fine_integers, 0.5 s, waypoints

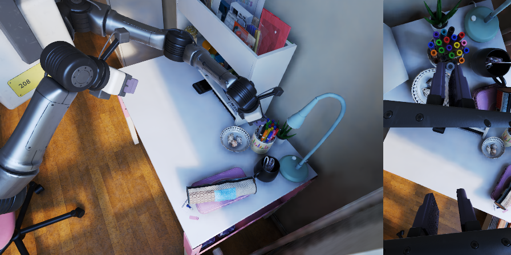R 461 56 434, -2 65 -76, 100 7 4, 30. L 767 366 186, 47 33 -82, 58 -81 0, 10. Camera 839 -207 860, -31 48 -82, 82 58 3
46138,5639,43358,-17329,-18862,-6815,2963,76742,36597,18583,-26986,-8647,-8533,962

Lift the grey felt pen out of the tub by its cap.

46412,5824,42654,-17268,-18682,-6926,2964,72553,33325,25428,-27840,-9024,-8194,43
